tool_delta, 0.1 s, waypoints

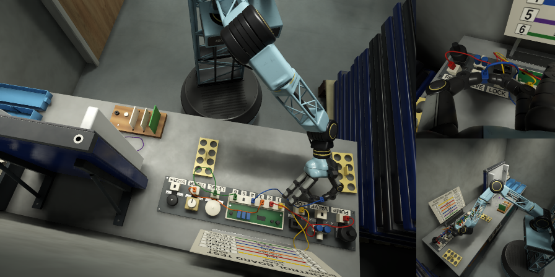R 408 1005 133, 5 55 -84, -100 1 -6, 7, tips 0 -18 157, 30 124 157, 0 13 159, -30 127 155. Base. Camera 1140, -3 93 37, 100 3 0

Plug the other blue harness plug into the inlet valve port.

R500482545479505512493t500518490i500502498m500473482
